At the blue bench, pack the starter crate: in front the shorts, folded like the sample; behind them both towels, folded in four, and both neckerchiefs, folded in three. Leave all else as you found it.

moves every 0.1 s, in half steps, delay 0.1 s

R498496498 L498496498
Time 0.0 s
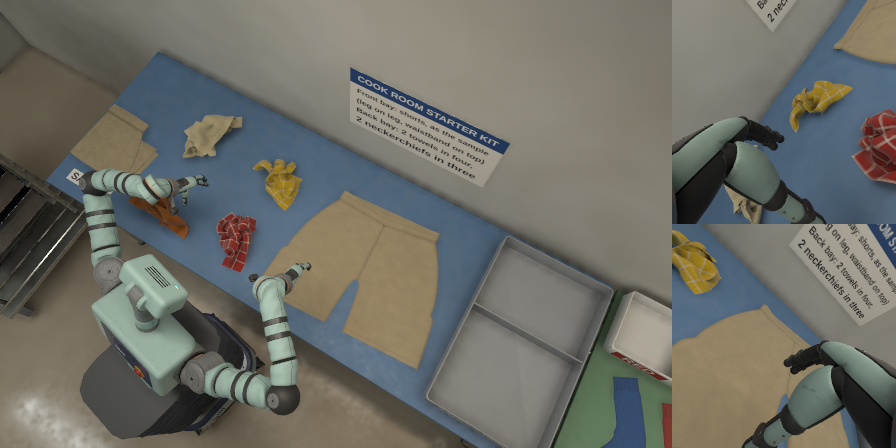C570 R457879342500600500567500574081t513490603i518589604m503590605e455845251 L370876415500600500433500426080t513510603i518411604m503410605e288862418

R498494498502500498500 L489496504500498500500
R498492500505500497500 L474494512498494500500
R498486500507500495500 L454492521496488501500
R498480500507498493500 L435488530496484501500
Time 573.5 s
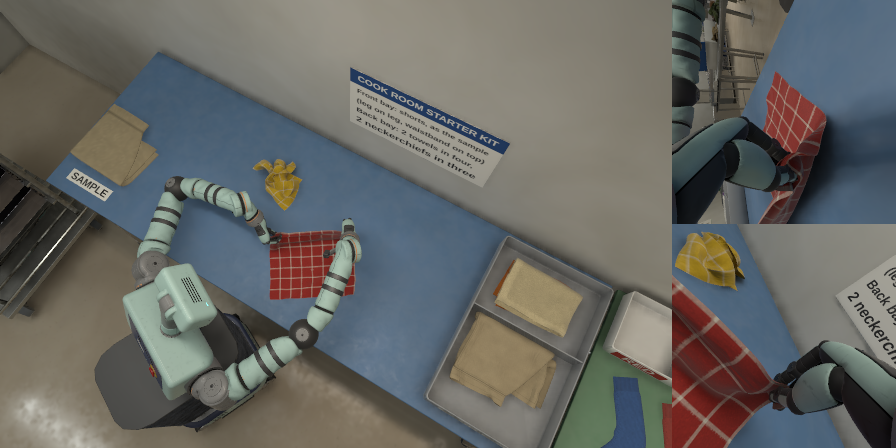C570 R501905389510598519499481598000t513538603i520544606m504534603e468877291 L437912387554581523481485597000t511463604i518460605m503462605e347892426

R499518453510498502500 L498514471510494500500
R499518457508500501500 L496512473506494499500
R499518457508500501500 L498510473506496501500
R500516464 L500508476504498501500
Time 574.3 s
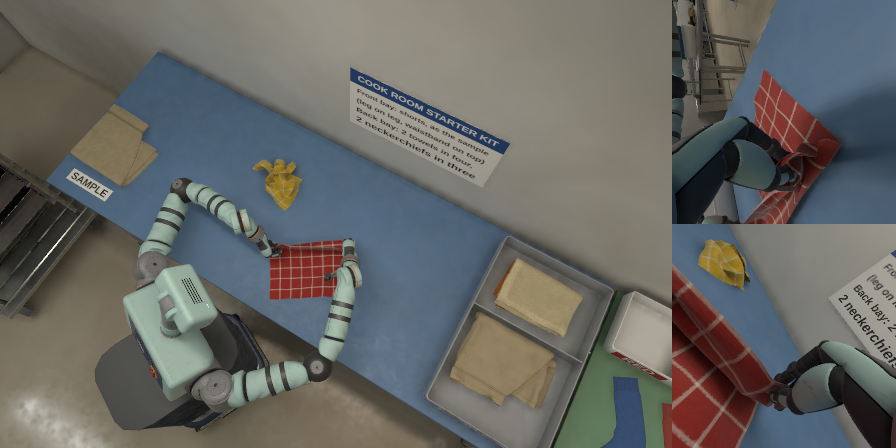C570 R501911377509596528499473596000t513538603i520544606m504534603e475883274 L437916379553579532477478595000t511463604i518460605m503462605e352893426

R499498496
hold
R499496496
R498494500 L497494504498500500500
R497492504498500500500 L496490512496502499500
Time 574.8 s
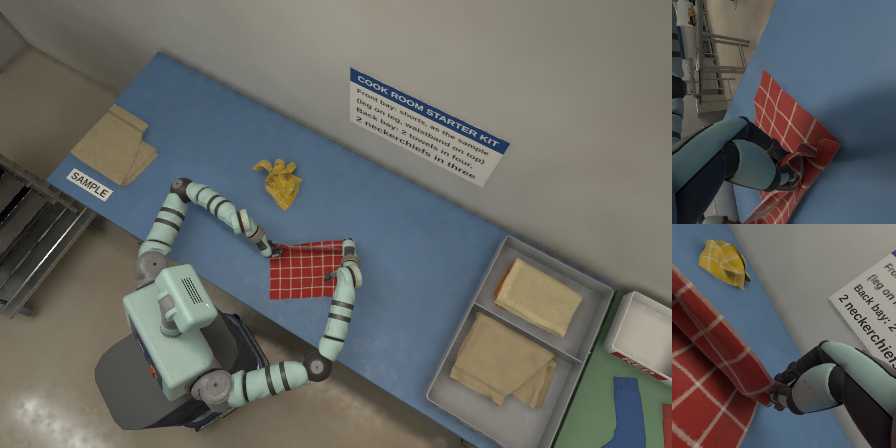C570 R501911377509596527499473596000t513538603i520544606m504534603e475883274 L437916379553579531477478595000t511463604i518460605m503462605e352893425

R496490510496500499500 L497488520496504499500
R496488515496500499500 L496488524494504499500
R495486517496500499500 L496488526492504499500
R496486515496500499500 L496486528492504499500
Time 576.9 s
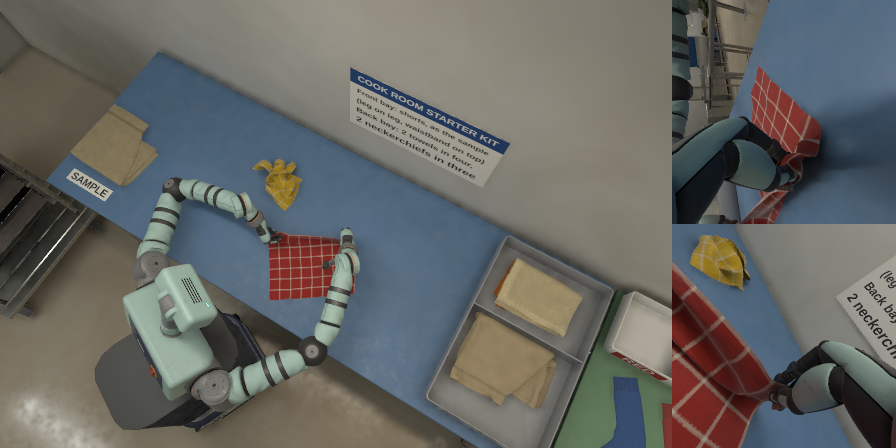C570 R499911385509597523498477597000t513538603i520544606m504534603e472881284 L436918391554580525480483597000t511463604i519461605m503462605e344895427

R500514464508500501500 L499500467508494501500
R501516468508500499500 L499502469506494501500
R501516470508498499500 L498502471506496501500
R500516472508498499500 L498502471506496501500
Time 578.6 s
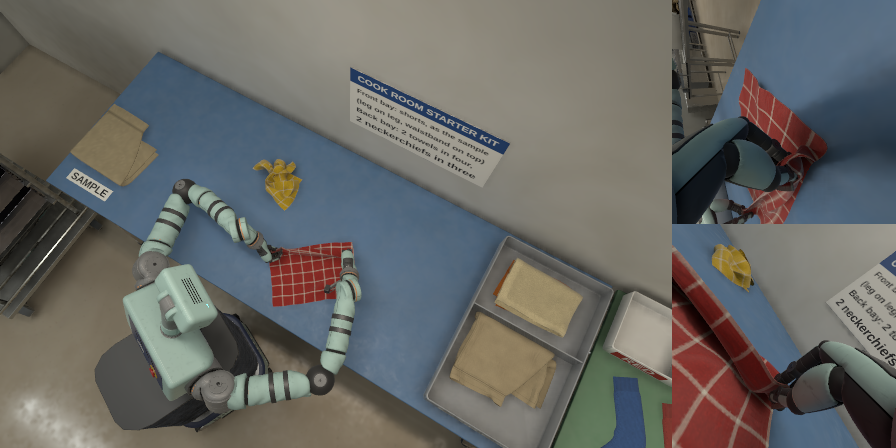C570 R500920372508592537497463593000t513538603i520544606m504534603e476890264 L436921377551577538473472592000t511463604i519460605m503462605e353894425

Rt500483501i499513500m499521502 Lt502516501i499483501m499484501
Rt500480502i499517500m499522503 Lt502520501i499482501m500481500
Rt499478502i498513499m501518502 Lt502523502i498483499m500483500
Rt499491500i499506499m501510500 Lt500511500i499492499m501491499
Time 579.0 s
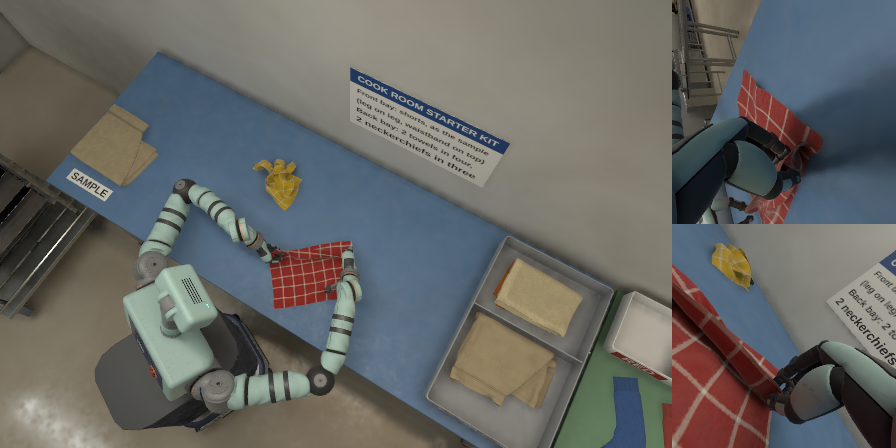C570 R500920372508592537497463593019t513524604i518557606m503554605e476891264 L436921377551577539473472592018t513476604i518444606m503445605e354894425

R496496497t500498500i500500499m501503500 Lt500502500i500498499m501498500
Rt500502500 Li501502500
Ri500499500
R498496498 L499496496m500501500
R499496496
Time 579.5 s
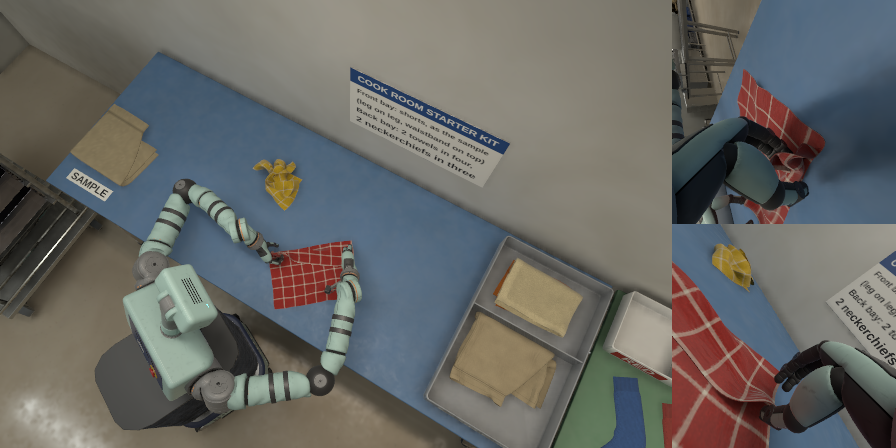C570 R500920372508592537497463593027t513519605i518559605m504559605e476891264 L436920377551577539473472592027t513481604i518441605m504441605e354894425

hold
R498496498 L498496498
R498496498 L499496496
R498496498
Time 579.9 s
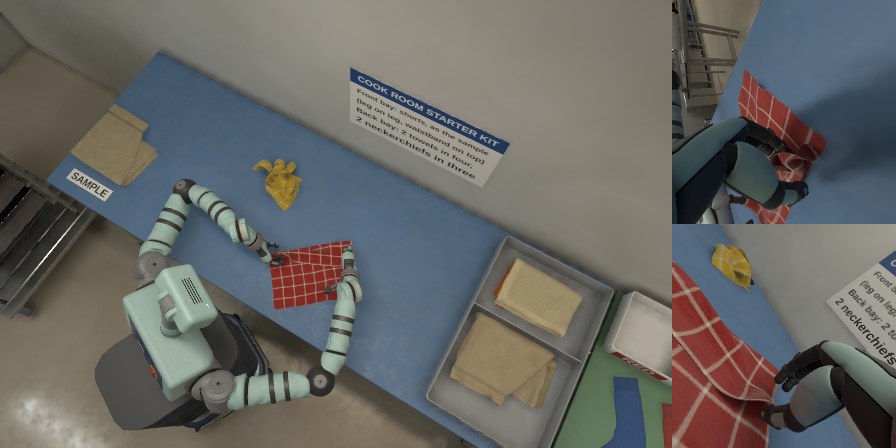C570 R500920371508592537497463593027t513520605i518559605m504559605e476891264 L436920377551577539473472592027t513481604i518441605m504441605e354894425

R499498496
R499498496 L498496498
L499496496
R498496498
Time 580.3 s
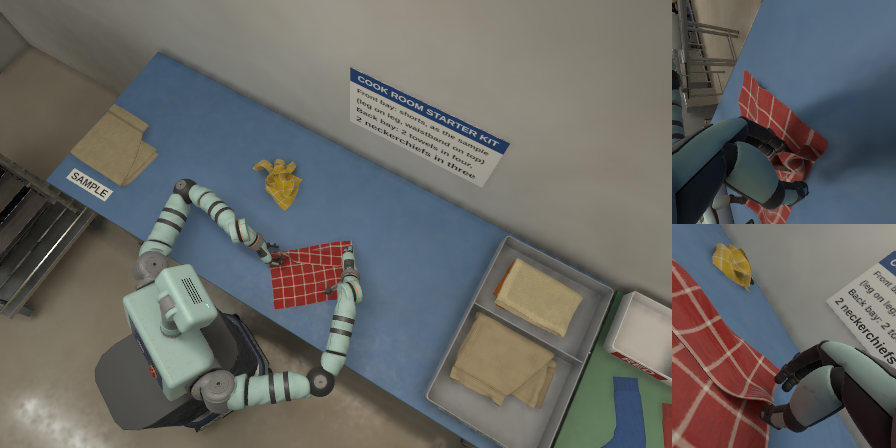C570 R500920371508592537497463593027t513520605i518559605m504559605e476891263 L436920376551577539473472592027t513481604i518441605m504441605e354894425

hold
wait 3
L500496498
hold
hold
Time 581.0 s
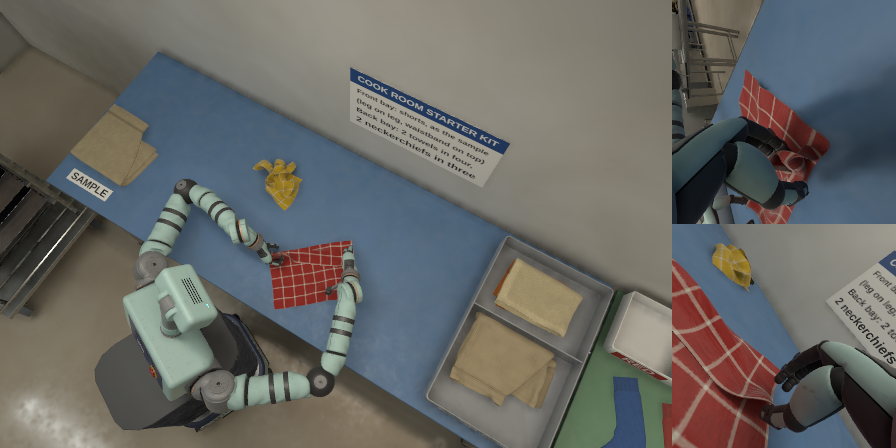C570 R501920371508592537497463593027t513520605i518559605m504559605e476891263 L436920376551577539473472592027t513481604i518441605m504441605e355894425

hold
R499496496 L499496492
R499496494 L501496484
R500496490 L502496476
R498496486 L503496470
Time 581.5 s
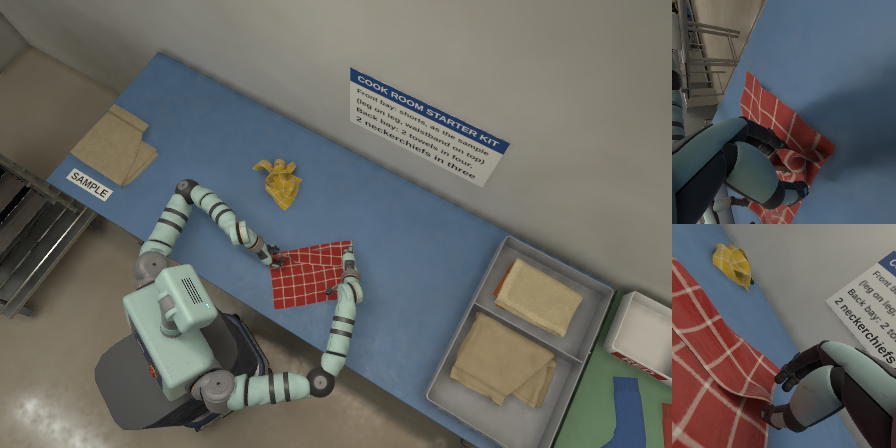C570 R501920370508592537497463593027t513520605i518559605m504559605e476891263 L437920374551577539473472592027t513481604i518441605m504441605e356894424

R499496484 L503496468
R501496482 L503498470
R501498482 L500496472
R499498484 L500496472
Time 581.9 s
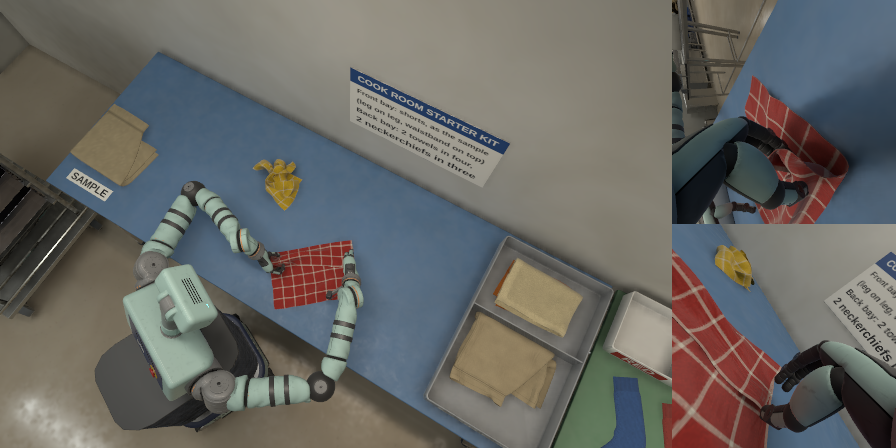C570 R501920367508592537497463593027t513520605i518559605m504559605e477891260 L438920367551577539473472592027t513481604i518441605m504441605e361893423

R499496484 L502496474
R501494482 L502494476
R499490480 L502490476
R499484478 L502484474
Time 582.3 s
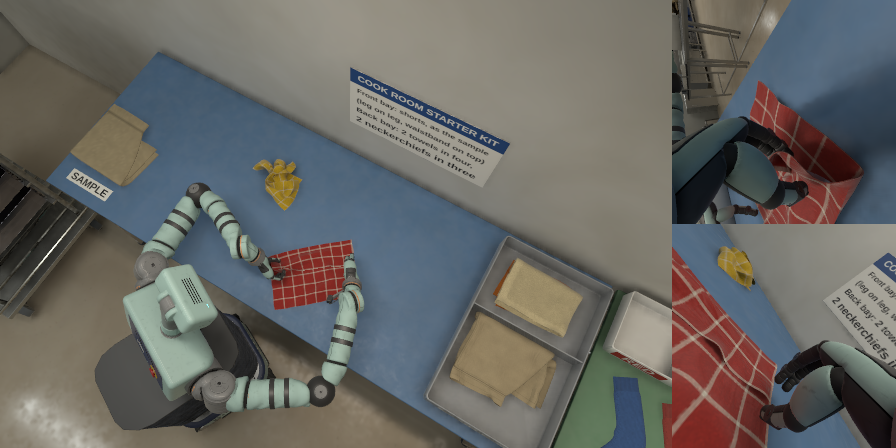C570 R502920362508592537497463593027t513520605i518559605m504559605e477890255 L439919361551577539473472592027t513481604i518441605m504441605e367893420

R499476480 L499478478
R501472480 L499476482
R499472482 L500474488
R499474484 L499474492
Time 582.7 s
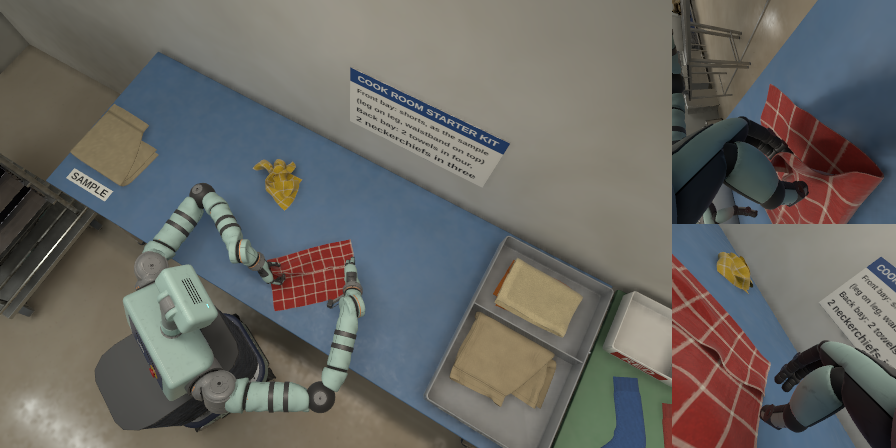C570 R502916358508592537497463593027t513520605i518559605m504559605e477889252 L439915357551577539473472592027t513481604i518441605m504441605e370890419

R500472488 L499474496
R500472488e500484498 L499472496
R498472488 L497472495
R498470490 L496472497
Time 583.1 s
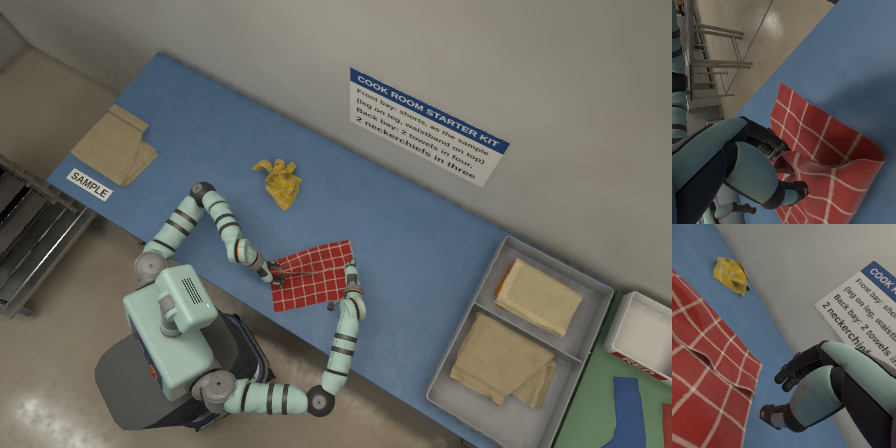C570 R503910356508592537497463593027t513520605i518559605m504559605e477885249 L439910356551577539473472592027t513481604i518441605m504441605e372886418

R500468490 L498470498
R499470492 L498470498
R499476494 L498474500
R496480497 L498480500
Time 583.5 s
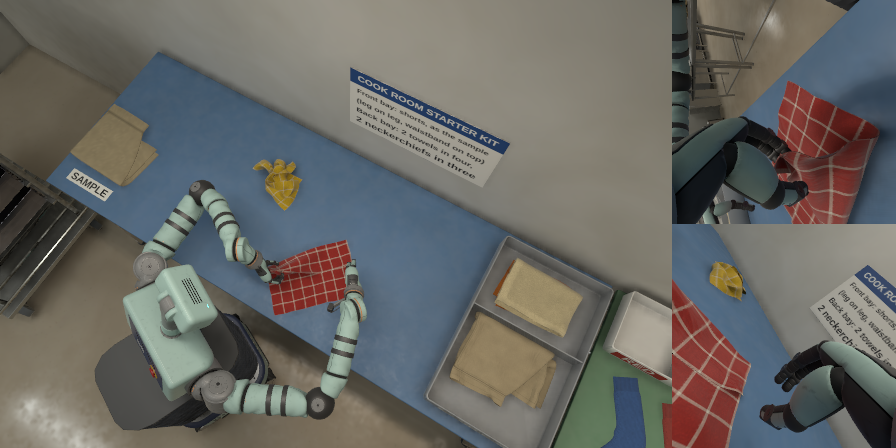C570 R503904354508592537497463593027t513520605i518559605m504559605e477882248 L439904356551577539473472592027t513481604i518441605m504441605e373880418

L498488500
R498494500
hold
hold
hold
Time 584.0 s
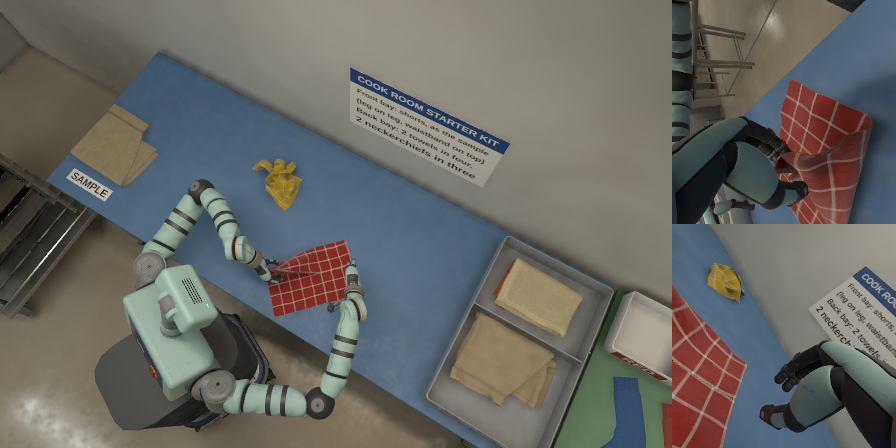C570 R503903353508592537497463593027t513520605i518559605m504559605e477882248 L439902356551577539473472592027t513481604i518441605m504441605e373880418

L493498503
L491502509
L487504516
L484506522
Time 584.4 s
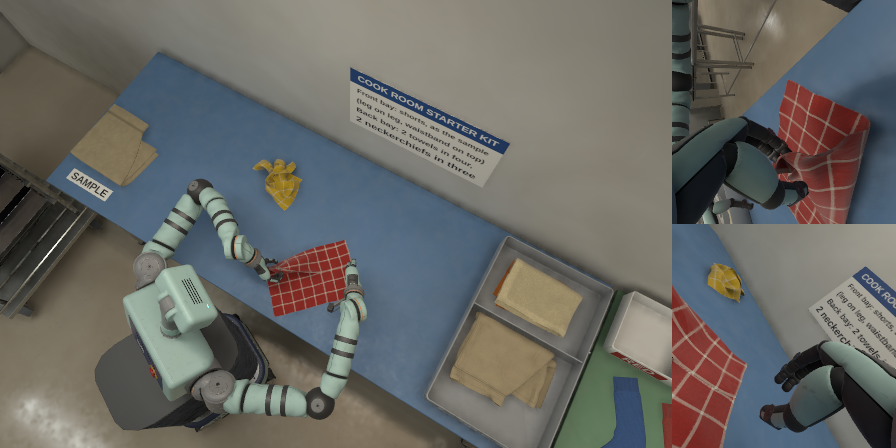C570 R503903353508592537497463593027t513520605i518559605m504559605e477882248 L438903357551577539473472592027t513481604i518441605m504441605e372880418

L482506522
L482506522
L482506522
L482506522
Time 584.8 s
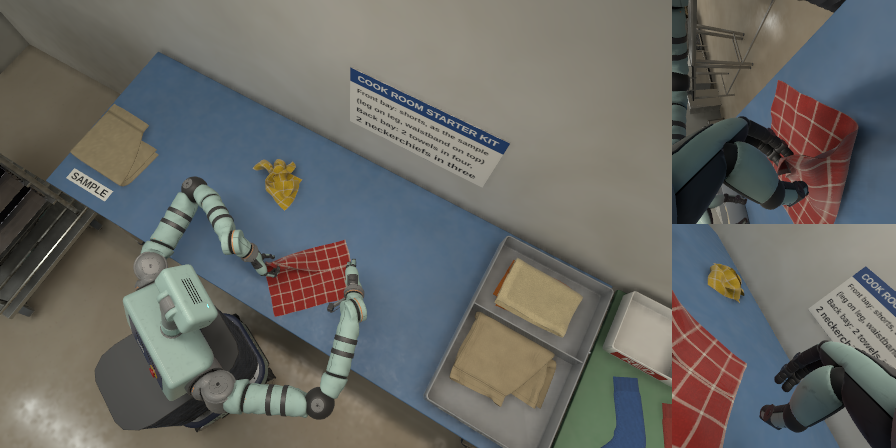C570 R503903354508592537497463593027t513520605i518559605m504559605e477882248 L435905362551577539473472592027t513481604i518441605m504441605e366882421

L484506522
L484504522
L482504522
L483506520
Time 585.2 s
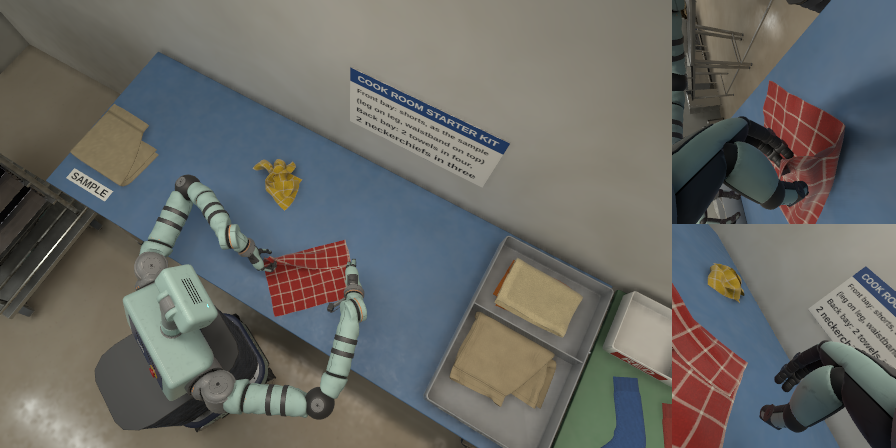C570 R503903354508592537497463593027t513520605i518559605m504559605e477882248 L432907367551577539473472592027t513481604i518441605m504441605e359883424

L487504516
L490502513
hold
hold
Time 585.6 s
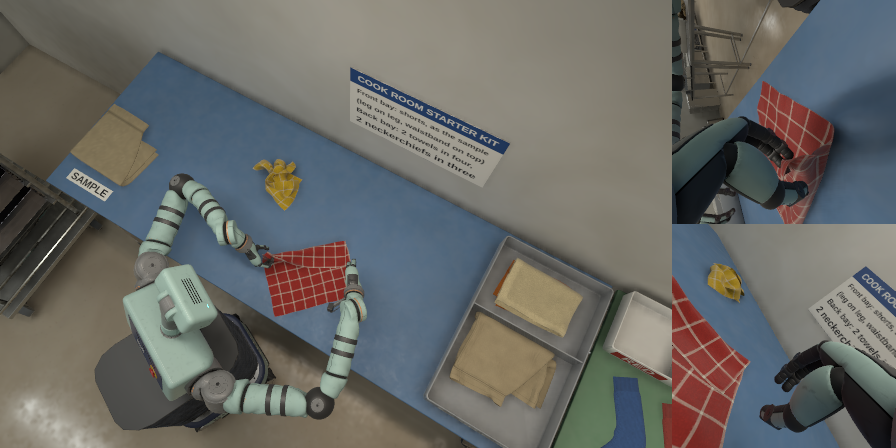C570 R503903354508592537497463593027t513520605i518559605m504559605e477882248 L429908371551577539473472592027t513481604i518441605m504441605e353884425

hold
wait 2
L498498500498500502500t500502500i500498500m500497500
L498500500495500503500t500507500i500492500m500492500
L498502500493500503500t500513500i500487500m500487500
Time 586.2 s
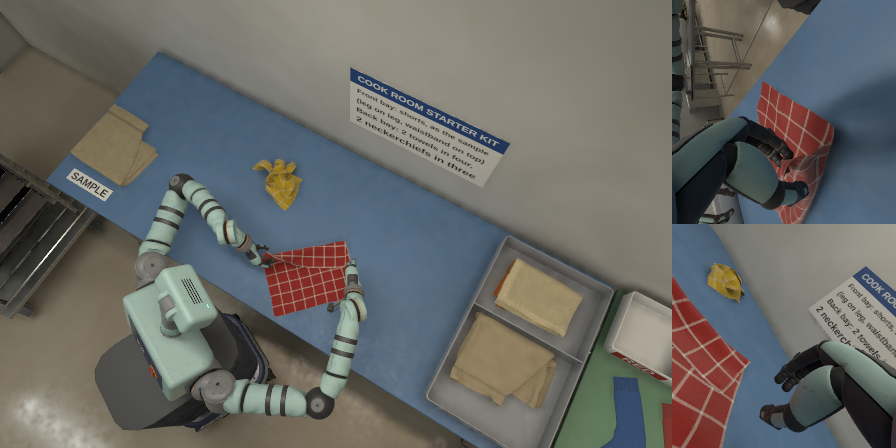C570 R503903354508592537497463593027t513520605i518559605m504559605e477882248 L429908371550578538473473592029t513482604i518440605m504440605e354884425

L498504500491502505500t500517500i500483500m500483500
L498504500491502505500t500519500i500482500m500482500
L496502499491502505500t500518499i500485500m500482500
L496502499491500507500t500513499i500490500m500487500
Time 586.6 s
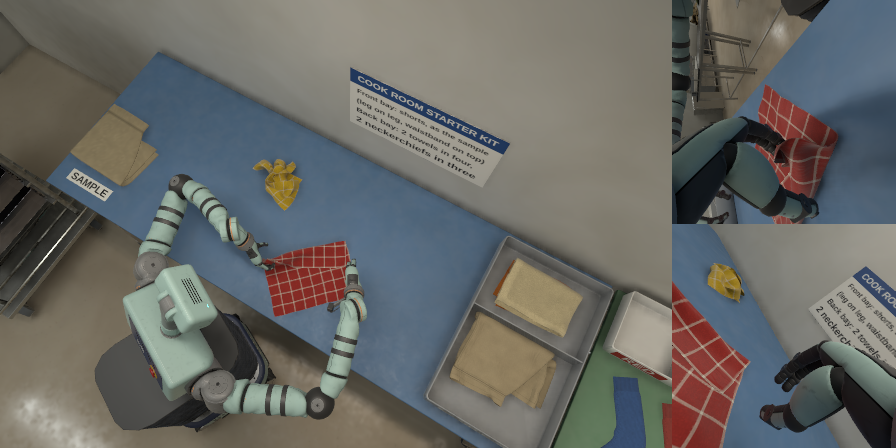C570 R503903354508592537497463593027t513520605i518559605m504559605e477882248 L429910371548582531475478594073t513504604i518417605m504418605e352886426

L498504500491500507500i500493499
L498504500491502505500
L498504500491502505500
L498504500493502505500
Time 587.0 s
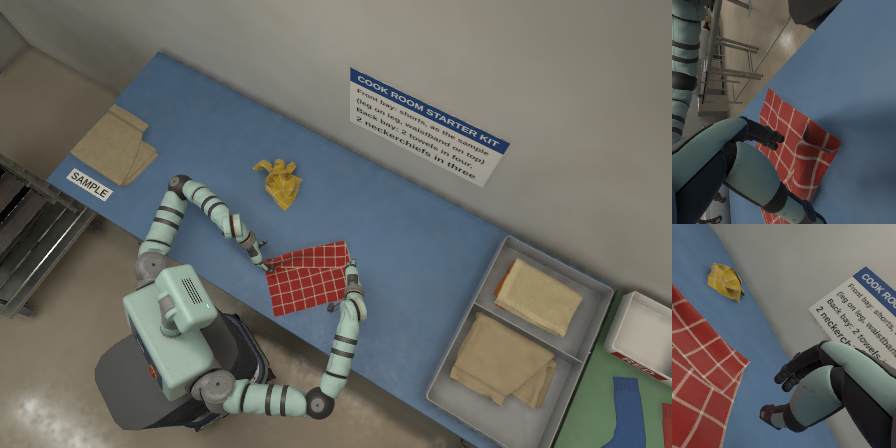C570 R503903354508592537497463593027t513520605i518559605m504559605e477882248 L429912371544586525477484596080t513510603i518411604m504410605e352888426

L496504499493502505500
L498504500491500507500
L498504500491500507500
L498504500491502505500
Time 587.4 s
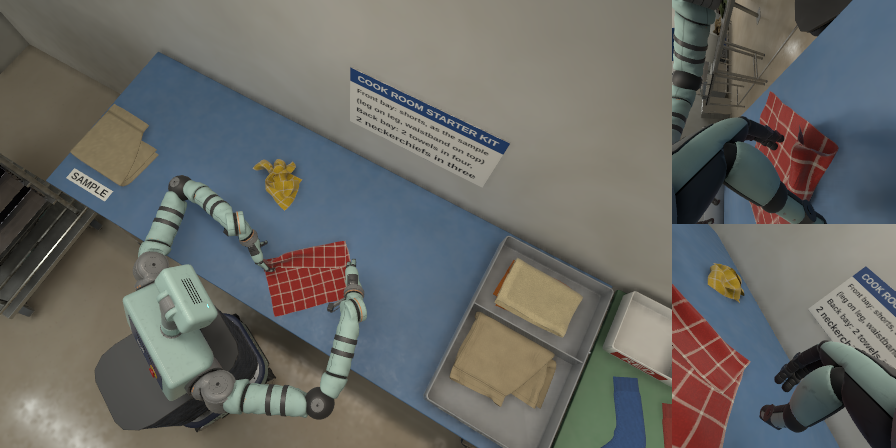C570 R503903354508592537497463593027t513520605i518559605m504559605e477882248 L429913371540589520478488597080t513510603i518411604m504410605e351889426

L498504500491502505500
L496504499491502507500
L496504499491502505500
L498504500491500505500
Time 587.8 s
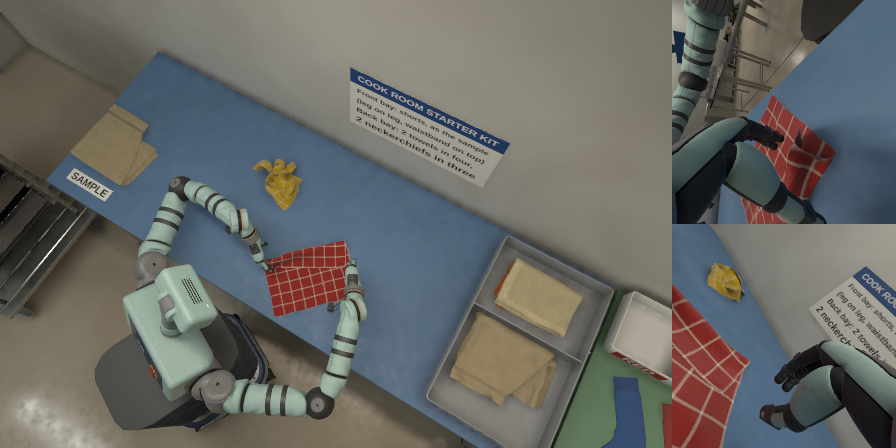C570 R503903354508592537497463593027t513520605i518559605m504559605e477882248 L428915370537592513480494598080t513510603i518411604m504410605e351890426

L498504500491500505500
L498504500491502507500
L498504500493502507500
L498504500493502505500
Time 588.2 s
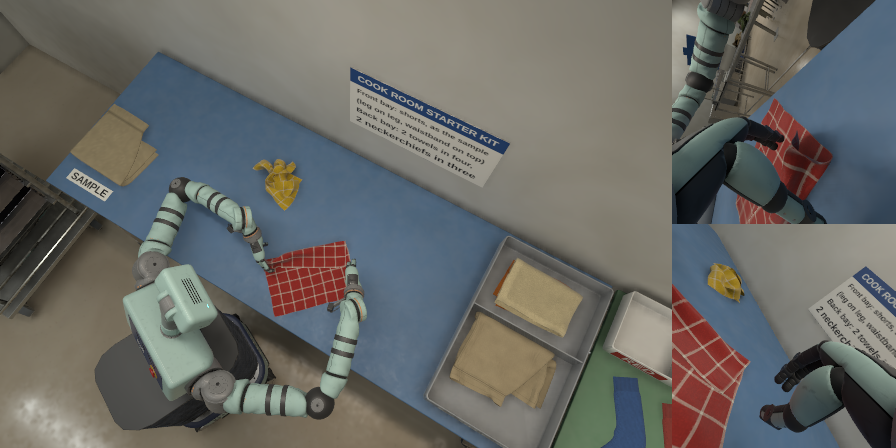C570 R503903354508592537497463593027t513520605i518559605m504559605e477882248 L428917370532595506481501598080t513510603i518411604m504410605e351893426

L498504500491500505500
L498504502491500505500
L496504501491502505500
L498502500493502505500
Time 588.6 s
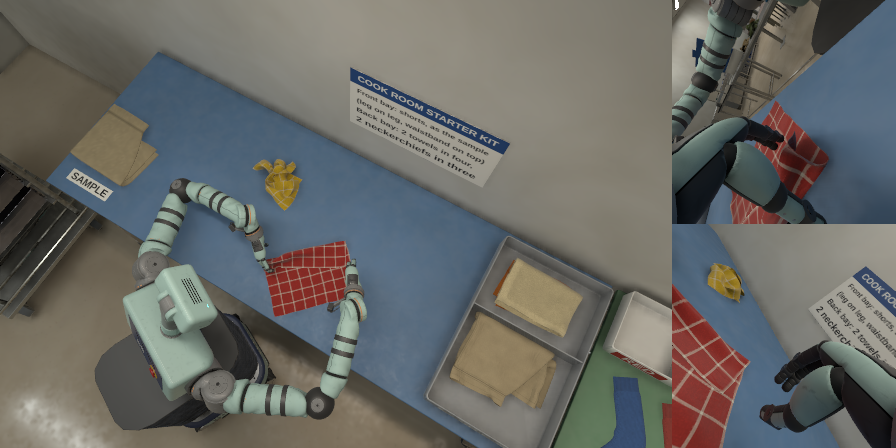C570 R503903354508592537497463593027t513520605i518559605m504559605e477882248 L428918371529596500482506598080t513510603i518411604m504410605e350894426

L498502498495500503500
L498500498
hold
hold
L498496498502500502500t500490501i499505501m500506500
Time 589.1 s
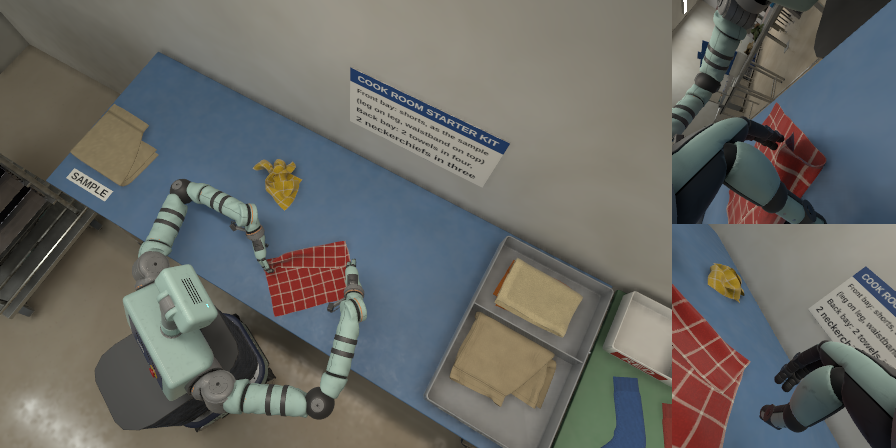C570 R503903354508592537497463593027t513520605i518559605m504559605e477882248 L428919370527596497482509598080t513510603i518411604m504410605e350895426

L501496496505500505500t500485501i499511501m500511500
L501496492507498505500t500485501i500512501m500512500
L502494490509496505500t500488500i500512500m500512500
L502494490509496507500t500495500i500511500m500512500
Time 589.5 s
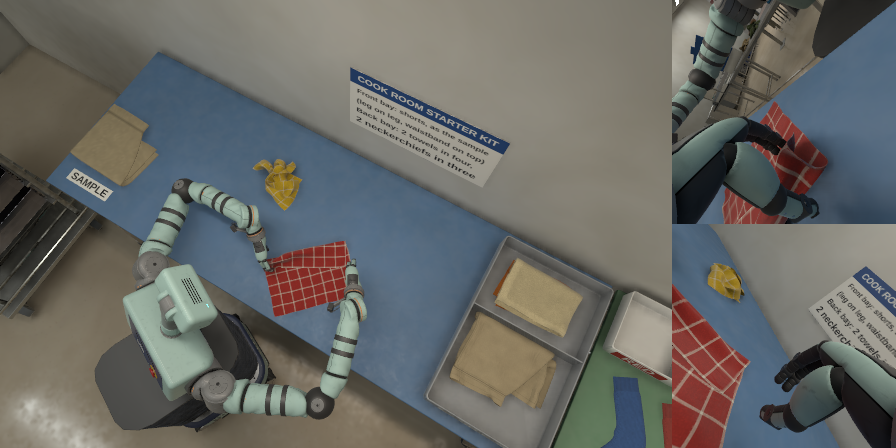C570 R503903354508592537497463593027t513520605i518559605m504559605e477882248 L428919369524597501481504598062t513496605i518422605m504421605e353894425

L502496490509496507500t500494500i500504500m500505500
L501494492511498508500i500505500m500505500
L502494490511498508500t500495500i500502500m500501500
L504496490509496507500t500484498i500510499m500505499
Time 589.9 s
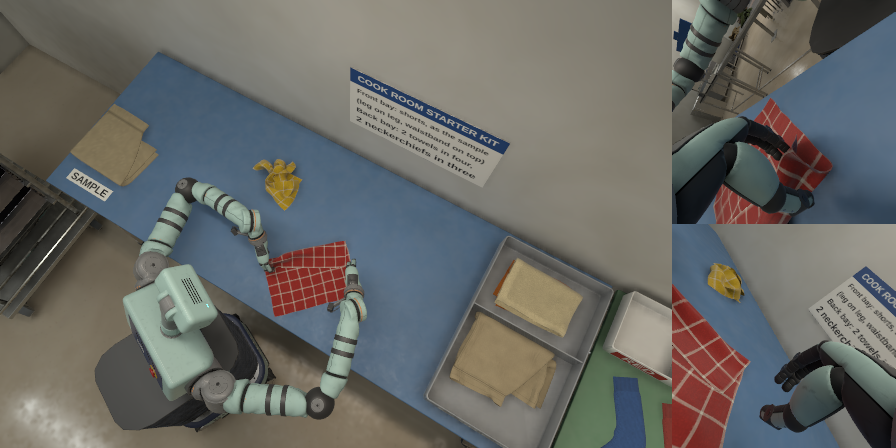C570 R503903354508592537497463593027t513520605i518559605m504559605e477882248 L429918368518598509478495598047t513490605i518430605m504430605e357890424

L504496490509496507500t500499500i500502500m500501500
L502494490511498508500t500503500m500501500
L502494490511498508500i500497500
L501494492509496507500
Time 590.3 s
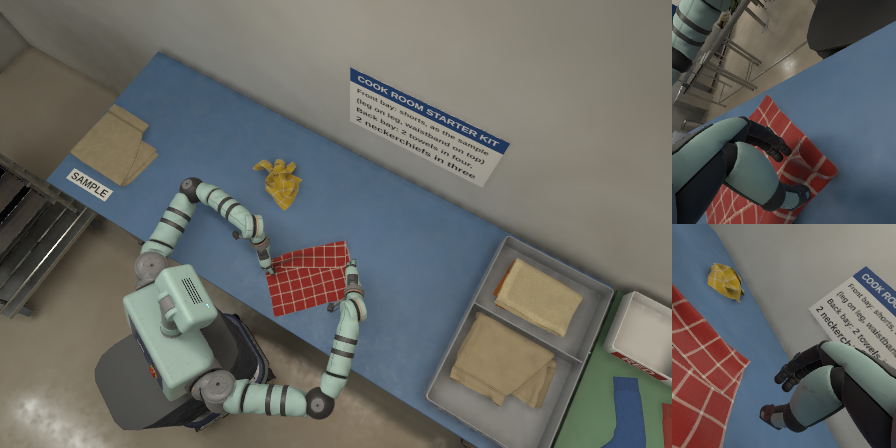C570 R503903354508592537497463593027t513520605i518559605m504559605e477882248 L429918366511598517477486596041t513486604i518434605m504432605e362886423

L502496490509496507500i500499500
L502496490509496507500
L501494492509498507500
L501496492507498505500
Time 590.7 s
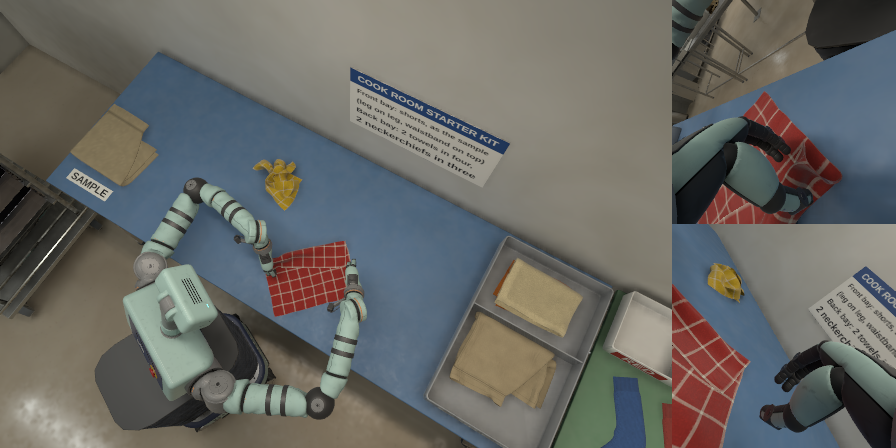C570 R503903354508592537497463593027t513520605i518559605m504559605e477882248 L430917364504597525475477594044t513489604i518432605m504432605e368881420

L501496494506498503500
hold
hold
L496498499500500500500
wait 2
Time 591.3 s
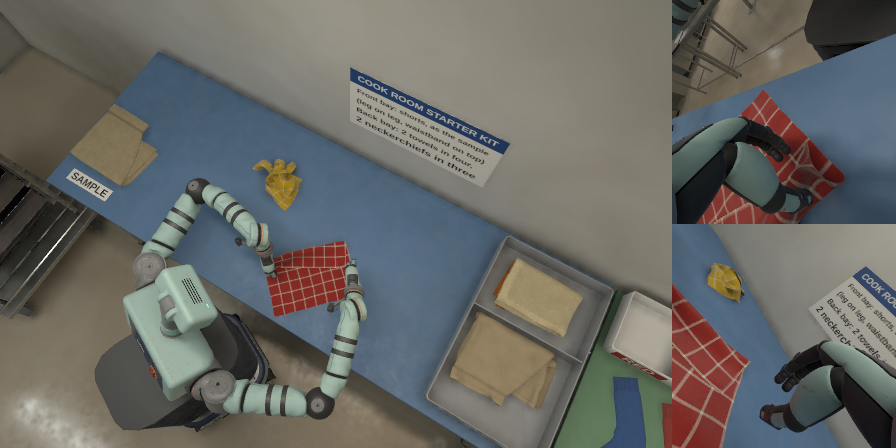C570 R503903354508592537497463593027t513520605i518559605m504559605e477882248 L430917364502596527475474593044t513489604i518432605m504432605e370880419

hold
L498500498
L498502498
L498506498
L500510498
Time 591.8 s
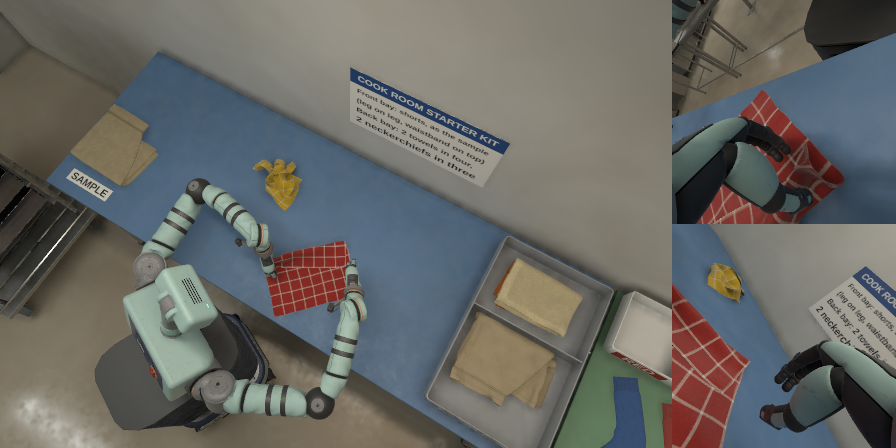C570 R503903353508592537497463593027t513520605i518559605m504559605e477882248 L430918364502596527475474593044t513489604i518432605m504432605e370881419

L500510498
L498508500
L498506500
L498504498
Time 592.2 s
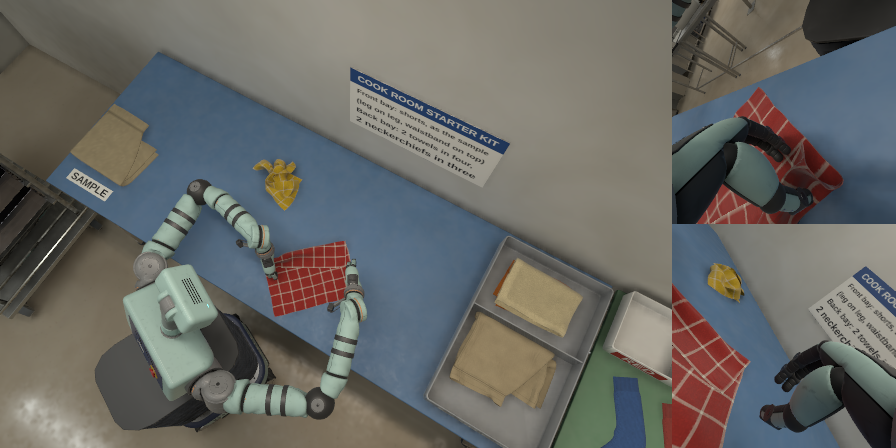C570 R503903354508592537497463593027t513520605i518559605m504559605e477882248 L431921363502596527475474593044t513489604i518432605m504432605e370882419

hold
L498498500
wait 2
Lt500497500i500503500m500503500
Lt500495500i500505500m500505500
Li500505500
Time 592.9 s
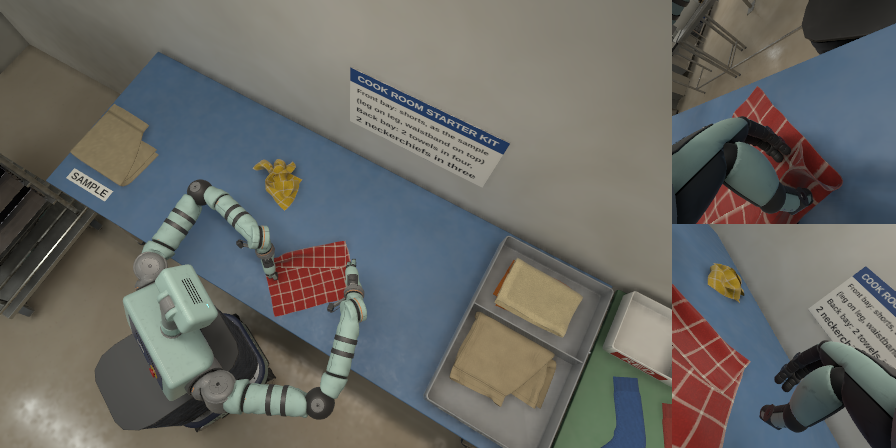C570 R503903354508592537497463593027t513520605i518559605m504559605e477882248 L431922363502596527475474593041t513488604i518434605m504433605e370883419

Lt500495500i500505500m500505500
Lt500496500i500505500m500505500
Lt500496500i500505500m500505500
Lt500496500i500505500m500505500
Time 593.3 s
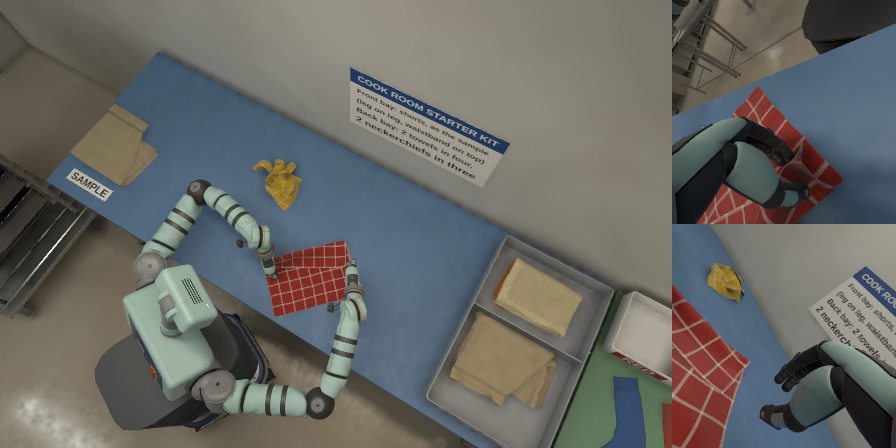C570 R503903354508592537497463593027t513520605i518559605m504559605e477882248 L431922363502596527475474593030t513482605i518440605m504440605e370883419

Lt499496500i500505500m500505500
Lt499496500i500505500m500505500
Lt500496500i500505500m500505500
Lt500495500i500505500m500505500
